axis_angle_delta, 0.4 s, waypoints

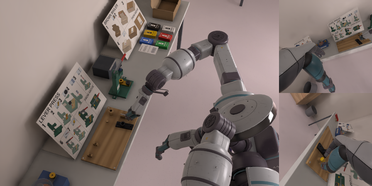R 625 -321 45, 56 -15 -82, 27 96 1, 13, tips 22 34 153, 23 82 155, 9 54 93. L 391 88 346, 0 0 -100, -100 0 0, 119, tips 21 14 152, 30 -130 154, 6 -130 154. Base. Camera 497 734 1460, 4 -65 -76, -100 -6 -1

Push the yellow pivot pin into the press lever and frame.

right position: 0.1 0.0 -1.4; rotation: 0.43 -0.54 0.72 0.1; gripper: 1.3; thumb: 0.0 -0.1 0.0; index: 0.0 0.0 0.0; middle: 0.0 0.0 0.0
left position: 0.0 0.0 0.0
base: 0.0 0.0 0.0
